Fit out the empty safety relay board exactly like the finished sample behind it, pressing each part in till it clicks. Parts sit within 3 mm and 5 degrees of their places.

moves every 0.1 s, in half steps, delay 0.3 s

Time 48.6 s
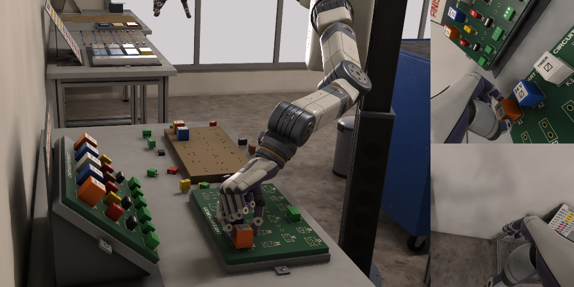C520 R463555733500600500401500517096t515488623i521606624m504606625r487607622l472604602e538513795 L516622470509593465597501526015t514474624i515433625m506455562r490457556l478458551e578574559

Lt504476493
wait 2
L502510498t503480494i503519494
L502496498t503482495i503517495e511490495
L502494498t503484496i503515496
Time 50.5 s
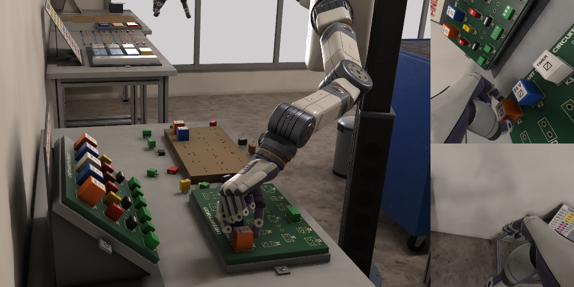C520 R463555733500600500401500517096t515488623i521606624m504606625r487607622l472604602e538513795 L516623470509593465597500526020t515477625i515430626m506455562r490457556l478458551e579573559

L500488500i500501500m500500506r500502504l501501504
L500466500m500501505r500501505l501501504
L495450511
L490446531502500500500l500500502
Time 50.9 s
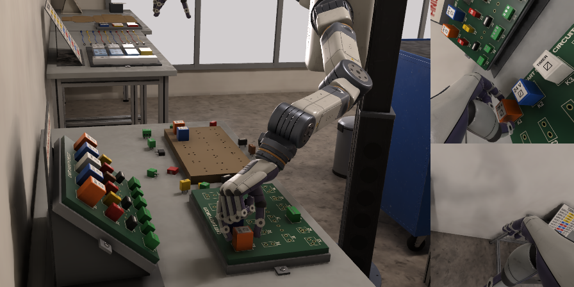C520 R463555733500600500401500517096t515488623i521606624m504606625r487607622l472604602e538513795 L516623470509593465597500526024t515480625i515426626m506456569r490459561l478460555e579573559

L477458561r500500501l500500501
L465478591504498502500
L455496610504496502500
L450502619506496501500
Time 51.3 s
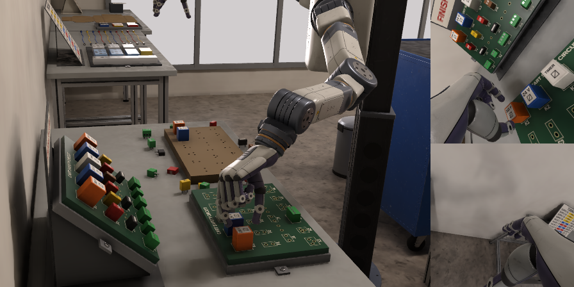C520 R463555733500600500401500517096t515488623i521606624m504606625r487607622l472604602e538513795 L515615472509594466597500526023t515480625i515427626m507457574r490460565l479461559e582572558

L448502621506498501500
L448502623506498501500
L452504621506498501500e509514507
L450504621506498501500
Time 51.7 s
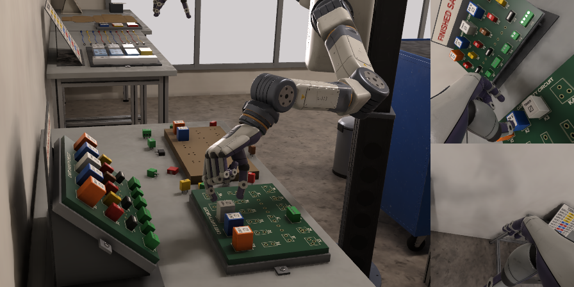C520 R463555733500600500401500517096t515488623i521606624m504606625r487607622l472604602e538513795 L507612491509594468596500528023t515480625i515427626m507457574r490460566l478461560e590578561

L452504619506498501500
L450502619504498502500
L450502619504498502500
L450500621506498501500
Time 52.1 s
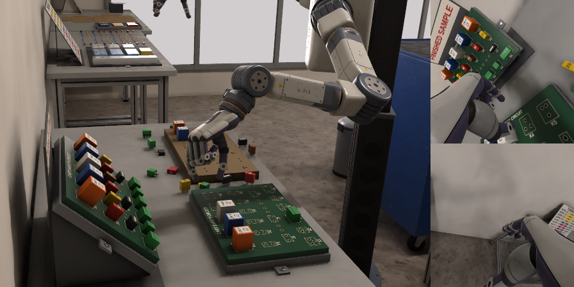C520 R463555733500600500401500517096t515488623i521606624m504606625r487607622l472604602e538513795 L497613515509595471596500529023t515480625i515427626m507457574r490460566l478461560e592582563

L450502621506498501500e461486493
L450502621506498501500
L450502621504498502500
L450500619504496502500
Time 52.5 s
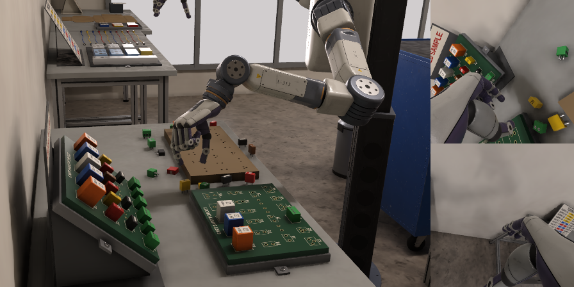C520 R463555733500600500401500517096t515488623i521606624m504606625r487607622l472604602e538513795 L488613539508596474595501531023t515480625i515427626m507457574r490460566l478461560e588583563

L450500621504496502500
L450502621506498501500
L452504621506498501500
L450504621506498501500
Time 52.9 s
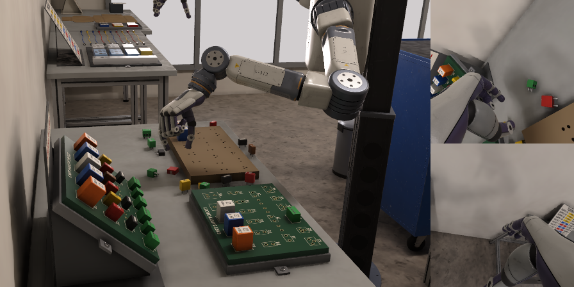C520 R463555733500600500401500517096t515488623i521606624m504606625r487607622l472604602e538513795 L478614562507597476595501532023t515480625i515427626m507457574r490460566l478461560e578578561

L450504619506498501500
L450508619504498502500
L455516610504498502500
L461524595
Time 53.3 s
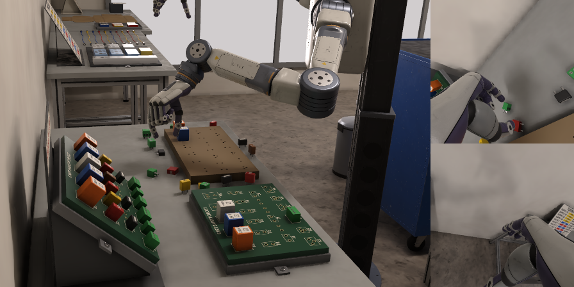C520 R463555733500600500401500517096t515488623i521606624m504606625r487607622l472604602e538513795 L469614585507598480594500535023t515480625i515427626m507457574r490460566l478461560e562581565

L471534574
L480544551502500502500
L489544529
L495536513
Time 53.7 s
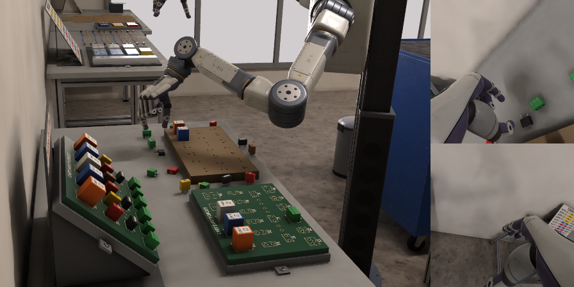C520 R463555733500600500401500517096t515488623i521606624m504606625r487607622l472604602e538513795 L460617606507598483593500536023t515480625i515427626m507457574r490460566l478461560e547592579

L498524502
L500512500
hold
hold
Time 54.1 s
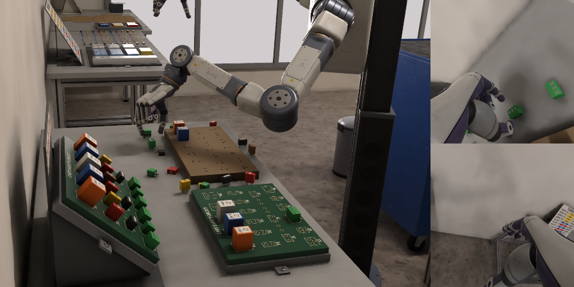C520 R463555733500600500401500517096t515488623i521606624m504606625r487607622l472604602e538513795 L457624614506598483593500536023t515480625i515427626m507457574r490460566l478461560e544596585

hold
L502508498500498500500t500497499i500505499
L502516498t501492499i501509499m500500499r500500499l500500499
L502522498t500498500i500503500m500500501r500500501l501500500
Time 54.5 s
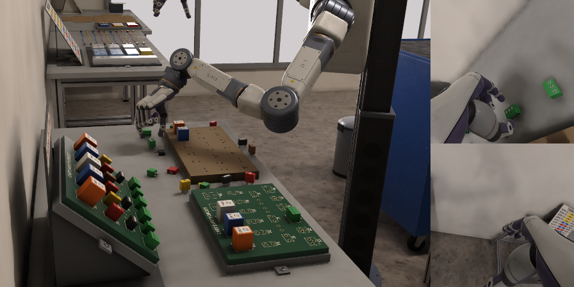C520 R463555733500600500401500517096t515488623i521606624m504606625r487607622l472604602e538513795 L457626614506598483593500536023t515480625i515427626m507457574r490460566l478461560e545597585

L500522500t501495499i501505499m500500499r500500499l501500499
L500518500t500501500i500501500m500500501r500500501l501500500
L500514500t500496499i500506499m500499499r500500499l500500499
Lt500500501i499500500m500499501r500500501l500500501
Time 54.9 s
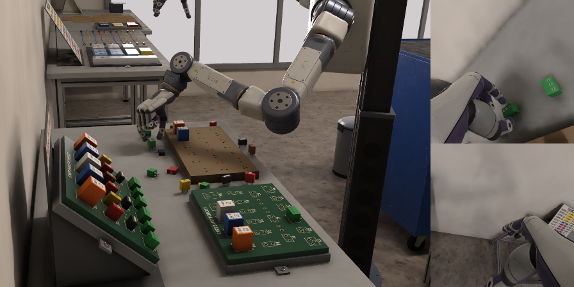C520 R463555733500600500401500517096t515488623i521606624m504606625r487607622l472604602e538513795 L457629613506598484593500537016t515475624i515432625m507457574r490460566l479461559e546598585

Lt500495499i500504499m500500499r500500499l500500499
Lt500501501i500496501m500500501r500500501l500500501
hold
hold
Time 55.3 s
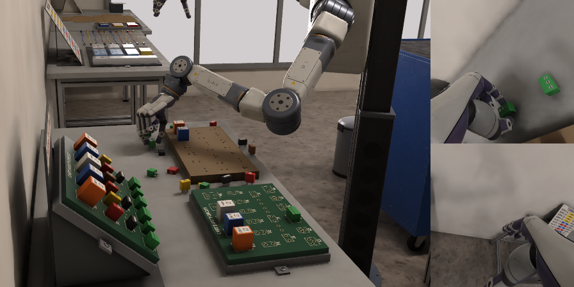C520 R463555733500600500401500517096t515488623i521606624m504606625r487607622l472604602e538513795 L457631613506598484593500536012t515473624i515436625m507456573r490460566l479461559e546598585

Lt500495500i500505500
hold
Lt500494500i500506500
Lt499496500i500506500
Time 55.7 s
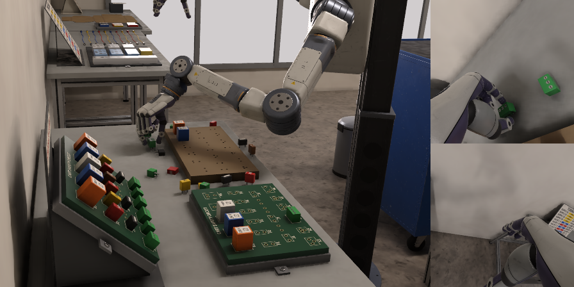C520 R463555733500600500401500517096t515488623i521606624m504606625r487607622l472604602e538513795 L457631613506598484593500536014t515474625i515433626m507456574r490460566l479461560e546598585

Lt500499499i500503499
Lt500494498i501508497m500500499r500500498l500500499
Lt501488496i502512496m500500497r500500497l501500497
Lt502485496i502513496
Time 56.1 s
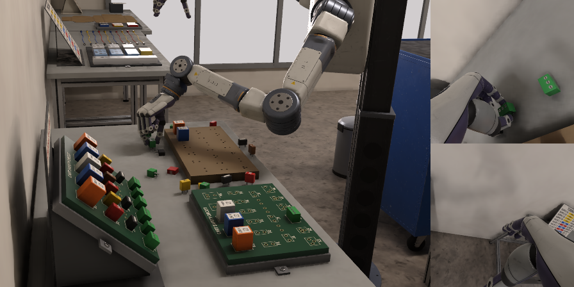C520 R463555733500600500401500517096t515488623i521606624m504606625r487607622l472604602e538513795 L457631613506598484593500536006t515469625i515438626m507456574r490460566l479461560e546598585

L500496500m500500497r500500497l501499497
L500488500t502485496m500500497r500500497l501500497
L502474498i502513495m500500497
L503458496i502514495m500500497r500500497l500500498
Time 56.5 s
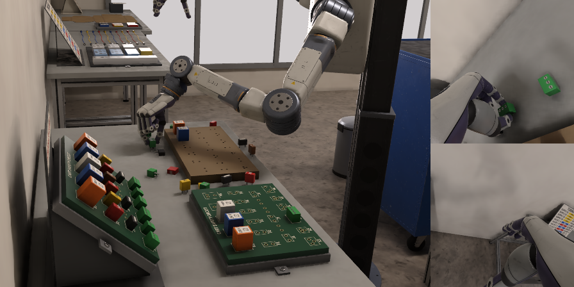C520 R463555733500600500401500517096t515488623i521606624m504606625r487607622l472604602e538513795 L457631613506598484593500536005t515468624i516440625m507456571r490460564l479461557e546598585

L514444480
L529432456m500500497r500499497l500500498
L548438428
L563456406500502498500m500500497r500499498l500499498
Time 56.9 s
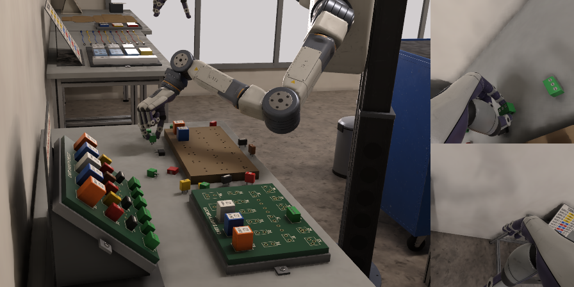C520 R463555733500600500401500517096t515488623i521606624m504606625r487607622l472604602e538513795 L458625613506598484593500536004t515467624i516440625m507456568r490460560l479460554e546597585

L570476395
L570490397m500499498r500499499e604438425
L569496401500502500500e607468453
L569498403500504500500r499499499l500499499e608494475
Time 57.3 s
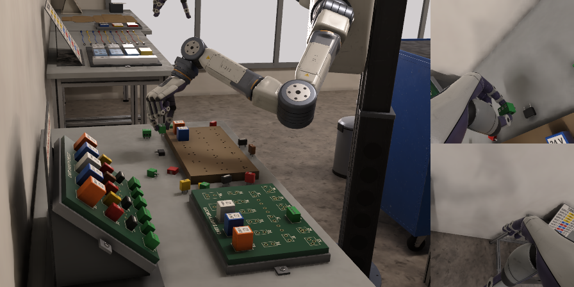C520 R463555733500600500401500517096t515488623i521606624m504606625r487607622l472604602e538513795 L467615599506598483593500536005t515467624i516440625m507456565r490459557l479460552e553590574

L570500399e608514493
L572500393500502500500
L575500386
L577500384500502498500
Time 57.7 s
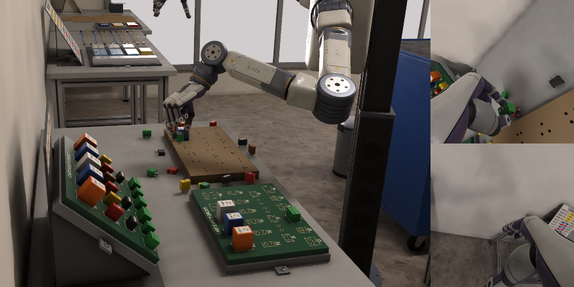C520 R463556733500600500401500517096t515488623i521606624m504606625r487607622l472604602e538513795 L481614580506598484594500534005t515467624i516440625m507455563r490458556l478459551e574582563

L577498386
L575498388498502500500
L575500390498502500500
L575500388
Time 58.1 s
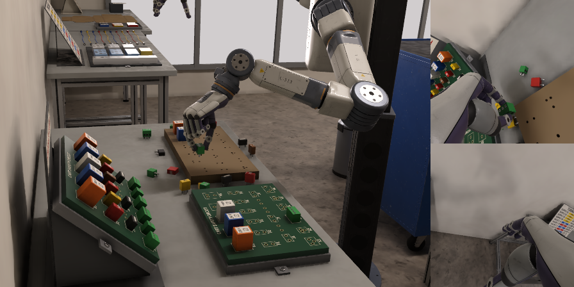C520 R463555733500600500401500517096t515488623i521606624m504606625r487607622l472604602e538513795 L495614558506599484595500532005t515467624i516440625m507455563r490458556l478458551e593587566

L575500388500502500500
L575500388500502500500
L575500390e531486502
L577500388500502498500
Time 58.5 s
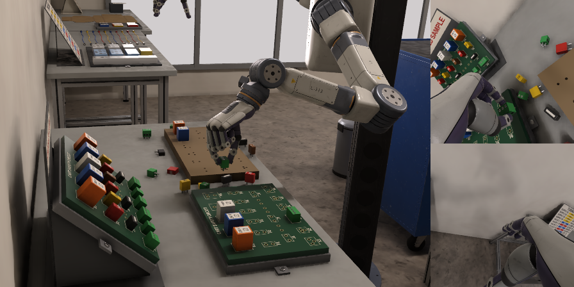C520 R463555733500600500401500517096t515488623i521606624m504606625r487607622l472604602e538513795 L510614536505598483595500531005t515467624i516440625m507455563r490458556l478458551e605589570

L575500390
L575498390498502500500
L573500390498502500500
L573502390498504500500
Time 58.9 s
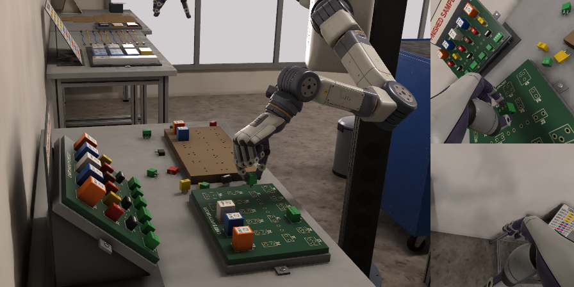C520 R463555733500600500401500517096t515488623i521606624m504606625r487607622l472604602e538513795 L524614515506599484596499530005t515467624i516440625m507455563r490458556l478458551e611587570

L572504395
L565508405
L557514419
L545522436
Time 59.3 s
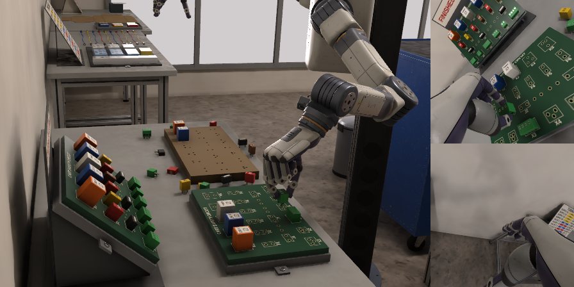C520 R463555733500600500401500517096t515488623i521606624m504606625r487607622l472604602e538513795 L539614494505599484596500528005t515467624i516440625m507455563r490458556l478458551e611584568

L533528454500502498500
L517528474
L507524489
L502516498498500500500
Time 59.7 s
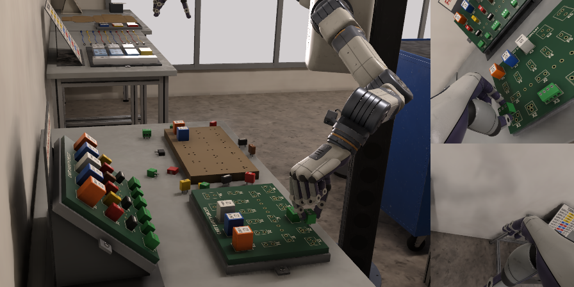C520 R463555733500600500401500517096t515488623i521606624m504606625r487607622l472604602e538513795 L549617479505599484596500527005t515467624i516440625m507455563r490458556l478458551e605579564

hold
hold
hold
L498506500498498500500
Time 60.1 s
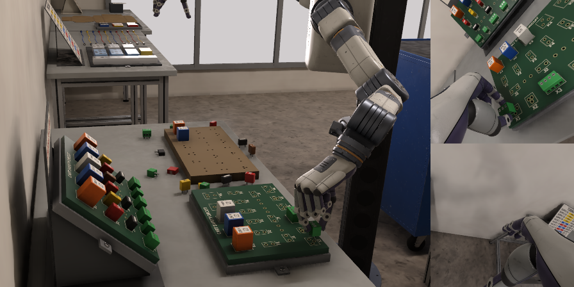C520 R463555733500600500401500517096t515488623i521606624m504606625r487607622l472604602e538513795 L551621476505598483596500526005t515467624i516440625m507455563r490458556l478458551e602578563

L498510498498496500500
L498512500
L498508500
L500510500
L500508500
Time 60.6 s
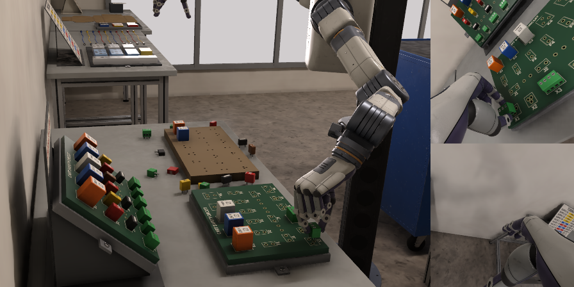C520 R463555733500600500401500517096t515488623i521606624m504606625r487607622l472604602e538513795 L550623476505598482596500528005t515467624i516440625m507455563r490458556l478458551e603579563

L500506500
hold
hold
hold
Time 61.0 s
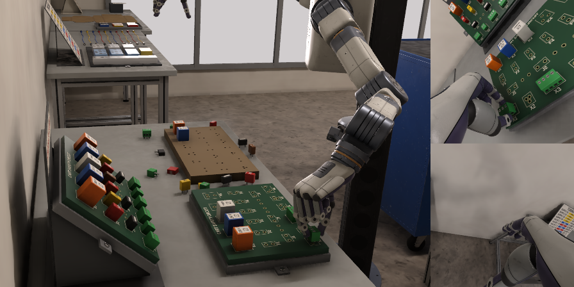C520 R463555733500600500401500517096t515488623i521606624m504606625r487607622l472604602e538513795 L550624476505598482596500528005t515467624i516440625m507455563r490458556l478458551e603580564

L500508500
L500516500
L500522500
L500522500
L500522500
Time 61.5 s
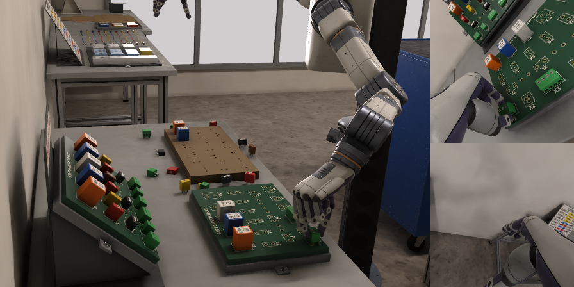C520 R463555733500600500401500517096t515488623i521606624m504606625r487607622l472604602e538513795 L550625476505598482596500528005t515467624i516440625m507455563r490458556l478458551e602580564

hold
hold
Lt504486495i502512496r500499499
hold
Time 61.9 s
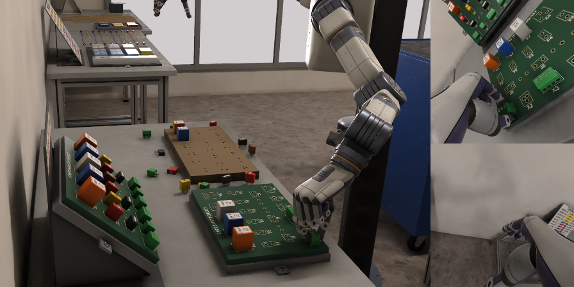C520 R463555733500600500401500517096t515488623i521606624m504606625r487607622l472604602e538513795 L550626476505598481596501528005t514467624i516440625m507455563r490458556l478458551e602581564

L502510500t504486496i502510497
L502498500t504487496
L502494500t503488497i501509497
L500494500
Lt502489497i501509497
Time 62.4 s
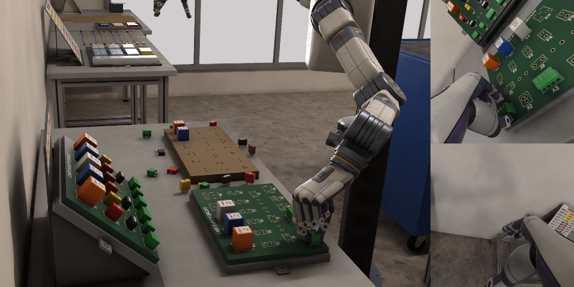C520 R463555733500600500401500517096t515488623i521606624m504606625r487607622l472604602e538513795 L550627476505598482596501528005t514468624i516440625m507455563r490457556l478458551e602581564

hold
hold
L500498500t502492498i501507498
Lt500497499i500502499
Lt500501500i500499500
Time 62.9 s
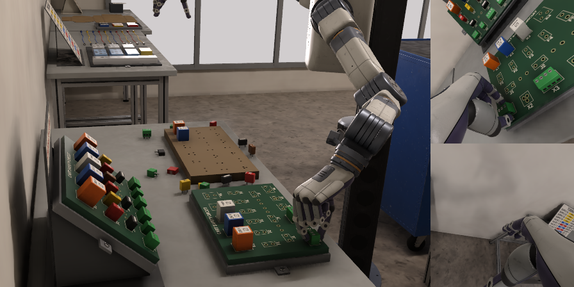C520 R463555733500600500401500517096t515488623i521606624m504606625r487607622l472604602e538513795 L550626476505598482596500528005t515468624i516440625m507455563r490457556l478458551e602581564

L500496500t500503500i500497500
Lt500504500i500496500
hold
Lm500501503r500502502l500501502
Lm500502504r500501503l500501503
Lm500501504r500502507l501503504
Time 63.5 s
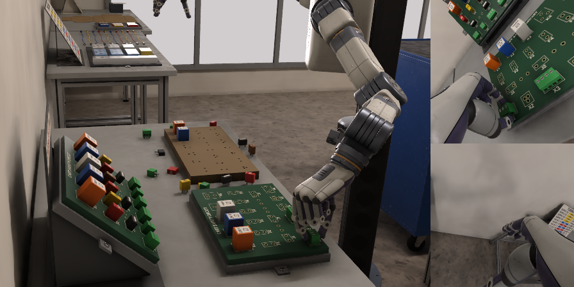C520 R463555733500600500401500517096t515488623i521606624m504606625r487607622l472604602e538513795 L550626476505598482596500528011t515471624i515436625m507455563r490457556l478458551e602580564

L500490502t500509500i500491500m500502505l501501505
L499470506m499500507
L489456524r500500502l500500503
L474454553502500500500r500500502e542506515
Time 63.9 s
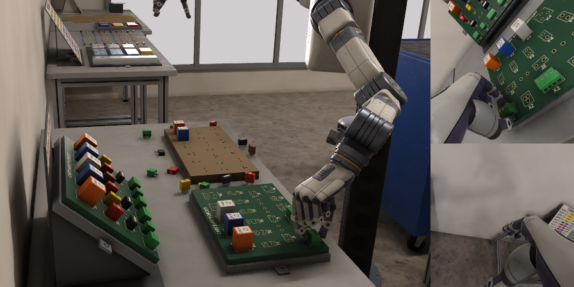C520 R463555733500600500401500517096t515488623i521606624m504606625r487607622l472604602e538513795 L550626476505598482596500528012t515473624i515434625m507457567r490459561l478461554e602580564

L460464583r500500502l500500502
L450476605504500502500r500500502
L445488615l501500501
L444496618506500501500
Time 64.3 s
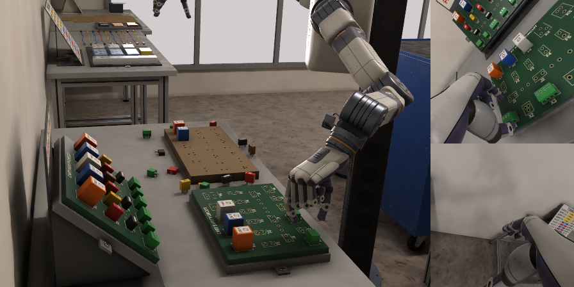C520 R463555733500600500401500517096t515488623i521606624m504606625r487607622l472604602e538513795 L547618483505598483596500528025t515481624i515425625m506457574r490460564l478461558e606580565

L444498618506500501500
L444500618506500501500
L442500620506502501500
L442498618
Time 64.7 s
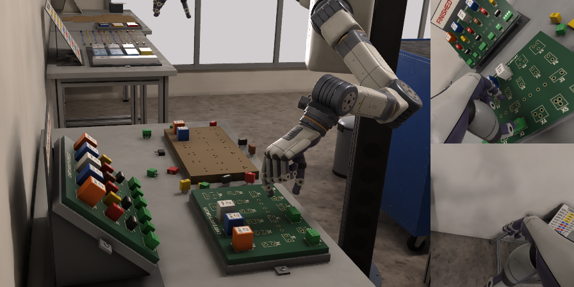C520 R463555733500600500401500517096t515488623i521606624m504606625r487607622l472604602e538513795 L537615505504599485596500528025t515481624i515425625m506457574r490460566l479461559e615586571

L442498618504502502500
L444498618504500502500
L444498618506500501500
L444498618506500501500
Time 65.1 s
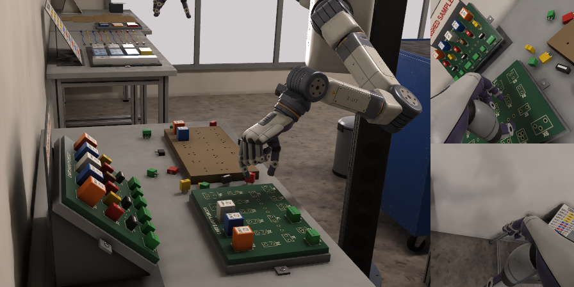C520 R463555733500600500401500517096t515488623i521606624m504606625r487607622l472604602e538513795 L526615528504599487596500528025t515481624i515425625m506457574r490460566l479461559e617591575

L444498616e471506493
L444498618504502502500e464502488
L444498618504502502500
L444498616506500501500
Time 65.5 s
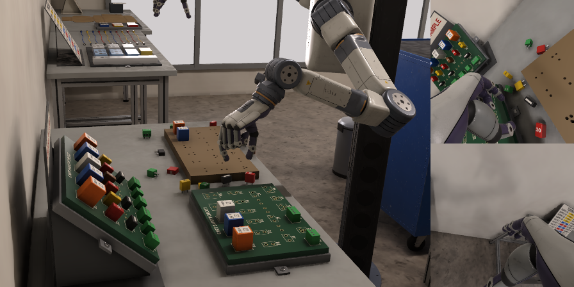C520 R463555733500600500401500517096t515488623i521606624m504606625r487607622l472604602e538513795 L515615551503599490596500528025t515481624i515425625m506457574r490460566l479461559e614594576

L444498618506500501500
L444498618
L444498618504502502500
L444496618504502502500
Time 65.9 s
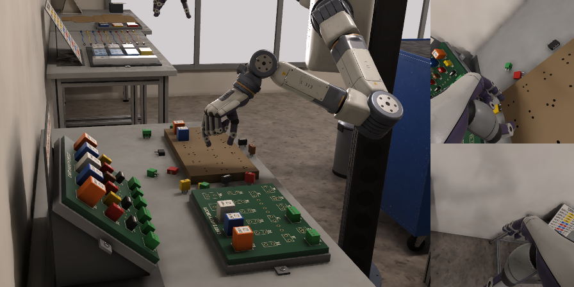C520 R463555733500600500401500517096t515488623i521606624m504606625r487607622l472604602e538513795 L504614573502600493596500528025t515481624i515425625m506457574r490460566l479461559e605594573

L444496618506500501500
L444498618
L444498616504500502500
L445500615504502502500
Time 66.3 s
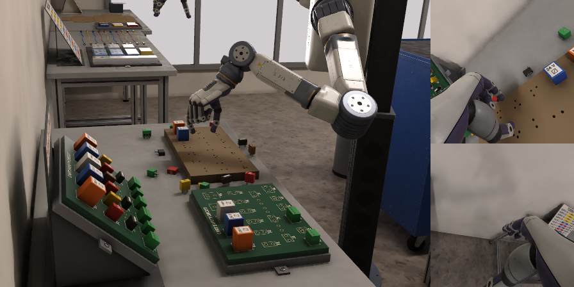C520 R463555733500600500401500517096t515488623i521606624m504606625r487607622l472604602e538513795 L493614596501600495596500527025t515481624i515425625m506457574r490460566l479461559e589594570

L449498609506502501500
L453498598
L463502581
L474512555
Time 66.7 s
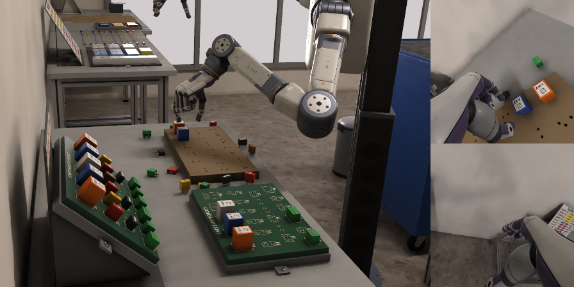C520 R463555733500600500401500517096t515488623i521606624m504606625r487607622l472604602e538513795 L482614618501600498596500527025t515481624i515425625m506457574r490460566l479461559e567595573

L486522532502500502500
L494526513
L500520502
L502512498
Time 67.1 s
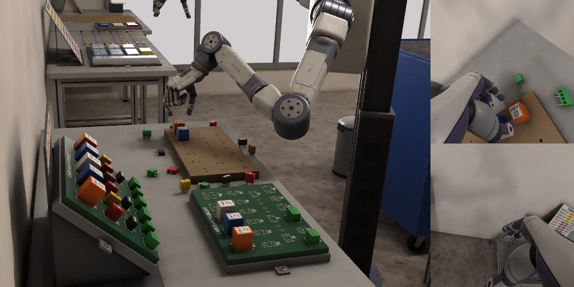C520 R463555733500600500401500517096t515488623i521606624m504606625r487607622l472604602e538513795 L476615632500600499596500527025t515481624i515425625m506457574r490460566l479461559e553601584

L500504500
hold
hold
L502508500
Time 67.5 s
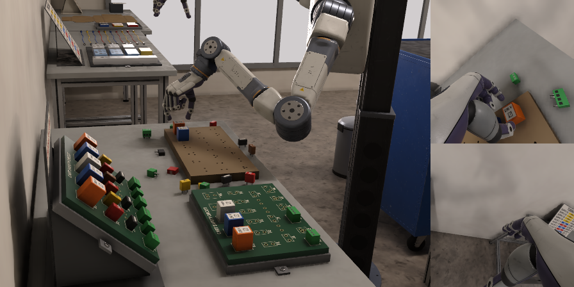C520 R463555733500600500401500517096t515488623i521606624m504606625r487607622l472604602e538513795 L475618633500600500596500527025t515481624i515425625m506457574r490460566l479461559e554603586

L502518500500502498500
L502526500
L500528500
L500522502
L500514500
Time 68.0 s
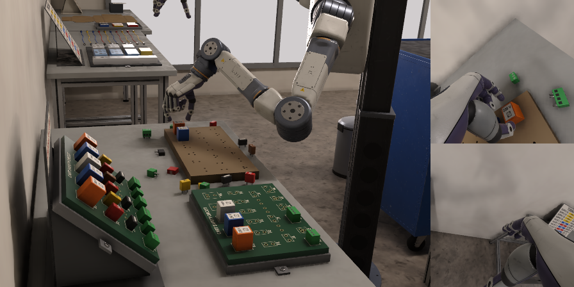C520 R463555733500600500401500517096t515488623i521606624m504606625r487607622l472604602e538513795 L476620633500600500596500527025t515481624i515425625m506457574r490460566l479461559e554603586

L500508500
hold
hold
hold
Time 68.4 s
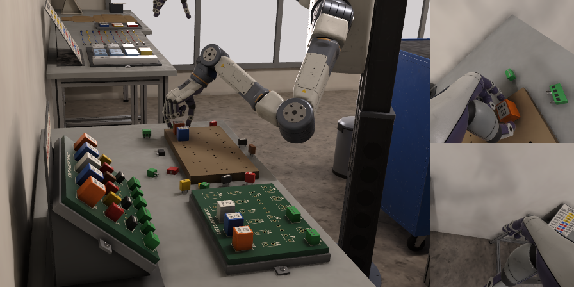C520 R463555733500600500401500517096t515488623i521606624m504606625r487607622l472604602e538513795 L476624633501600500597500526025t515481624i515425625m506457574r490460566l479461559e556604586

Lt500495500i500505500
hold
hold
Lt500496500i500505500
hold
